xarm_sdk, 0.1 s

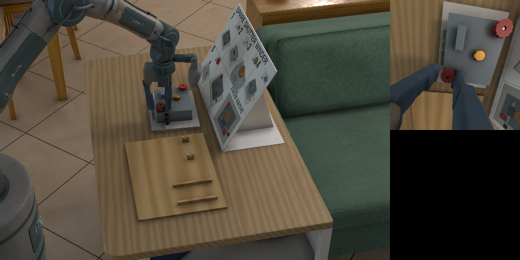R 552 367 65, -1 0 -100, 99 -15 -1, 34. Base. Camera 442 -1268 1239, 10 78 -61, 99 -13 -2
arm.set_servo_cartesian([551.6, 366.5, 64.6, -179.6, -0.1, 81.1])
arm.set_gripper_position(320)
base.move(0.0, 0.0, 0.0)

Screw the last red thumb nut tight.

arm.set_servo_cartesian([550.7, 374.1, 64.9, -179.5, -0.1, 112.6])
